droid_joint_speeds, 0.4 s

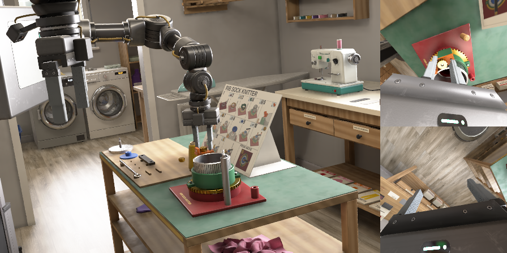R joints -15 128 13 116 -67 30 132, 397 -495 426, 0 0 -100, 0 100 0, 110. L joints 87 27 -109 86 -69 -1 50, 554 230 145, 0 0 -100, 99 -16 0, 31. Torso joints 915. Base. Camera 678 -1293 557, -10 97 -22, 99 8 -10

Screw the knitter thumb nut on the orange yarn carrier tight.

[0.00, -0.01, -0.01, -0.01, 0.00, -0.01, -0.02, 0.00, 0.07, -0.07, -0.14, 0.01, 0.10, 0.06, -0.68, 0.72, 0.002, 0.000, 0.000, 0.002]
